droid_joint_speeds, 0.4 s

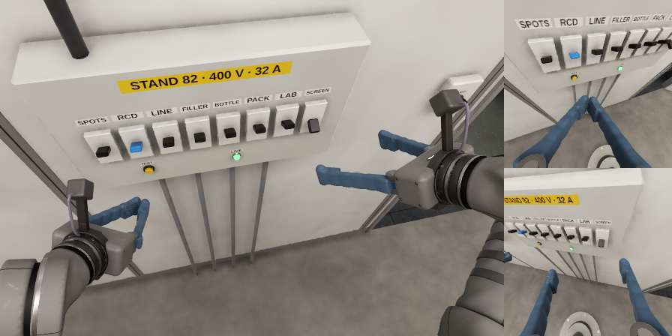R joints 113 61 -46 134 -137 140 11, 387 -260 1341, 75 8 -66, 12 -99 0, 124. L joints 80 43 -43 128 -141 110 1, 508 97 1232, 61 -46 -65, -63 -78 -4, 0. Camera 198 47 1769, 47 -27 -84, -44 -90 4

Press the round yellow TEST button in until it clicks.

[0.00, 0.00, 0.00, 0.00, 0.00, 0.00, 0.00, 0.00, 0.01, -0.14, -0.59, -0.21, -0.50, -0.25, 0.60, 1.00]
